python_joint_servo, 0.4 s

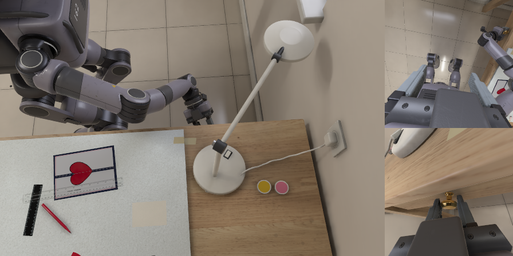R joints 82 26 -125 76 -138 90 -17, 551 -367 36, 35 -79 -51, -91 -15 -40, 36. L joints 141 -3 -110 57 144 -103 57, 404 -8 464, 0 0 -100, 0 -100 0, 94. Torso joints 204. Camera 472 -807 1186, 2 38 -92, 100 -6 -1
right.servo_j([1.438, 0.452, -2.173, 1.323, -2.402, 1.570, -0.295])
right.gripper.move(0.036)
left.servo_j([2.464, -0.046, -1.912, 0.998, 2.507, -1.790, 0.989])
left.gripper.move(0.094)
torso.move(0.204)

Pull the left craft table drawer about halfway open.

right.servo_j([1.395, 0.235, -2.110, 1.234, -2.335, 1.681, -0.274])
right.gripper.move(0.000)
left.servo_j([2.464, -0.043, -1.912, 1.001, 2.507, -1.789, 0.989])
